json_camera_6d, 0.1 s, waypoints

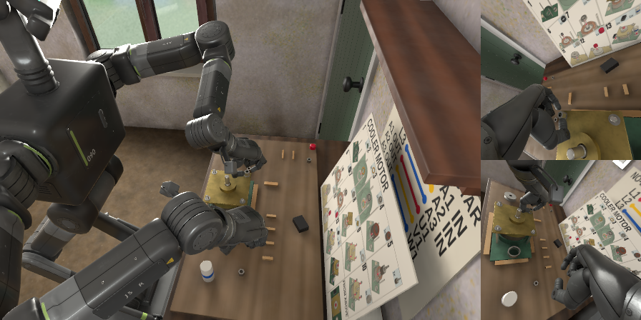R 0 174 650, 2 71 70, 75 -48 46, 9, tips 18 30 106, 18 64 108, 6 43 74, -10 40 66, -21 39 60. L 19 38 870, -2 63 77, -91 31 -27, 10, tips 17 -29 107, 18 -64 108, 6 -44 74, -10 -40 66, -21 -39 59. Base. Camera 744, -3 -71 -70
{"right": {"position": [0.000, 0.174, 0.650], "rotation": [-0.664, -0.512, 0.545, 0.747, -0.477, 0.463], "gripper": 0.009, "thumb": [0.018, 0.030, 0.106], "index": [0.018, 0.064, 0.108], "middle": [0.006, 0.043, 0.074], "ring": [-0.010, 0.040, 0.066], "little": [-0.021, 0.039, 0.060]}, "left": {"position": [0.019, 0.038, 0.870], "rotation": [0.409, 0.710, -0.574, -0.912, 0.307, -0.271], "gripper": 0.010, "thumb": [0.017, -0.029, 0.107], "index": [0.018, -0.064, 0.108], "middle": [0.006, -0.044, 0.074], "ring": [-0.010, -0.040, 0.066], "little": [-0.021, -0.039, 0.059]}, "base": [0.000, 0.000, 0.000]}

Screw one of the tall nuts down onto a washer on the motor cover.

{"right": {"position": [0.000, 0.175, 0.650], "rotation": [-0.663, -0.514, 0.545, 0.748, -0.479, 0.458], "gripper": 0.010, "thumb": [0.018, 0.029, 0.106], "index": [0.017, 0.064, 0.108], "middle": [0.006, 0.043, 0.073], "ring": [-0.010, 0.040, 0.066], "little": [-0.021, 0.039, 0.060]}, "left": {"position": [0.017, 0.037, 0.871], "rotation": [0.933, 0.310, -0.185, -0.352, 0.668, -0.656], "gripper": 0.009, "thumb": [0.017, -0.029, 0.107], "index": [0.017, -0.063, 0.108], "middle": [0.006, -0.044, 0.074], "ring": [-0.010, -0.040, 0.065], "little": [-0.022, -0.039, 0.060]}, "base": [0.000, 0.000, 0.000]}
